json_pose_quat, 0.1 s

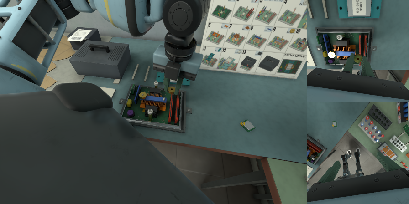R 387 -192 316, 0 0 -100, 0 -100 0, 110. L 432 191 104, -1 1 -100, 35 -94 -1, 23. Base. Head 43 54. Camera 197 50 400, 43 40 -81, 69 -73 0
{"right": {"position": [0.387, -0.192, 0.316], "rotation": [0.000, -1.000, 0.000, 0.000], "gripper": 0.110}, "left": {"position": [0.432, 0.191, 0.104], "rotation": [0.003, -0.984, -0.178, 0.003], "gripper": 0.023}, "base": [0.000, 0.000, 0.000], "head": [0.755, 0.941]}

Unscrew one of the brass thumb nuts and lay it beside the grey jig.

{"left": {"position": [0.457, 0.174, 0.104], "rotation": [0.003, -0.999, -0.048, 0.002], "gripper": 0.018}}
